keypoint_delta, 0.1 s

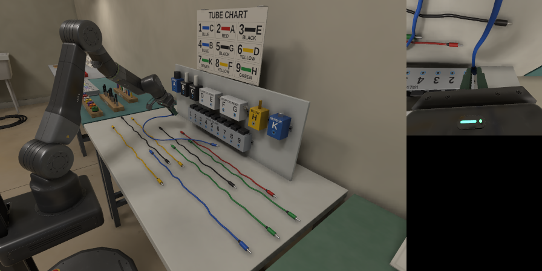R -155 449 1172, 40 82 41, -72 0 69, 11. Base. Camera 1422, 1 45 89, 100 -1 0

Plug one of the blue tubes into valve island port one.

R521527507500500496520500483 B500500500
